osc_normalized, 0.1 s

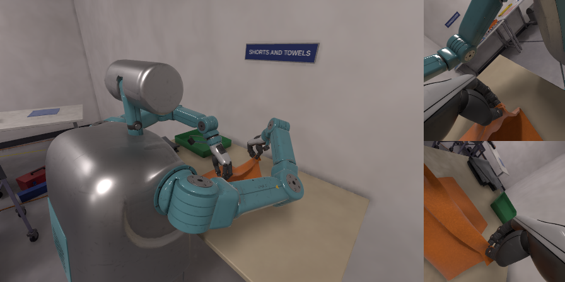R 630 -80 975, 24 -2 -97, 9 100 0, 0, tips 17 41 122, 23 57 125, 5 57 124. L 385 -63 971, 0 1 -100, 6 100 1, 2, tips 14 -40 123, 20 -57 125, 5 -57 125. Base. Camera -122 -472 1438, 67 61 -42, 68 -73 2

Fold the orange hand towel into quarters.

[0.000, 0.000, 0.000, 0.000, 0.000, 0.000, 1.00, 0.000, 0.000, 0.000, 0.000, 0.000, 0.000, 0.000, 0.000, 0.000, 0.000, 0.000, 0.000, 0.000, 0.000, 0.000, 1.00, 0.000, 0.000, 0.000, 0.000, 0.000, 0.000, 0.000, 0.000, 0.000, 0.039, 0.113, 0.014]
